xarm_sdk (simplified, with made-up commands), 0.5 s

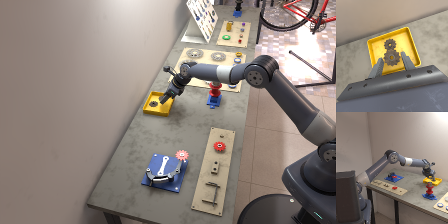R 364 -691 60, 39 -41 -82, -72 -69 0, 51. Base. Camera 838 255 929, -34 -66 -67, -87 49 -4
arm.set_servo_cartesian([364.4, -691.5, 59.9, 179.8, -34.9, -46.1])
arm.set_gripper_position(394)
base.move(0.0, 0.0, 0.0)

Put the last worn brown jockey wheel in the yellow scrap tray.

arm.set_servo_cartesian([366.5, -690.7, 19.2, 179.9, -34.9, -45.7])
arm.set_gripper_position(371)
base.move(-0.1, -0.2, 0.0)
